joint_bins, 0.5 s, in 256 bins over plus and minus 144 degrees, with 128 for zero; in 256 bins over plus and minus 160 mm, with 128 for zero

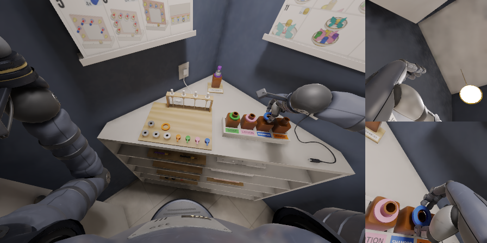R joints 104 83 -105 132 -133 82 -102, 458 -388 999, 5 -12 -99, 89 -45 10, 37, tips 15 19 125, 24 71 126, 6 72 125, -10 41 58, -22 41 53. L joints 30 13 8 141 -26 1 108, 344 219 1435, 32 -63 70, 20 -68 -71, 96, tips 15 12 123, 21 -106 124, 4 -106 125, -13 -107 122, -28 -104 102. Torso joints 688. Camera 126 -4 1393, 62 -3 -78, -4 -100 0

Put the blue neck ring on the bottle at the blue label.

127 129 128 126 130 124 127 60 128 128 128 128 128 128 128 128 128 128 128 128 128 128 128 128 128 128 128 128 128 128 255 128 128 128 128 128 128 128 128 128 128 128 128 128 128 128 128
